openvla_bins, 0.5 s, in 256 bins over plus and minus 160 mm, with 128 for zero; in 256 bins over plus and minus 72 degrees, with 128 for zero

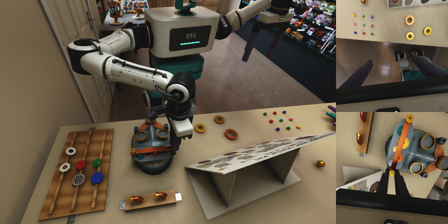R 23 121 579, -4 71 71, -30 -68 67, 17. L 392 -245 689, -4 71 70, -93 24 -29, 128. Base. Camera 610, 4 -71 -70

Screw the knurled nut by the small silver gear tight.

128 128 129 127 149 148 65 128 128 128 128 128 128 255 128 128 128
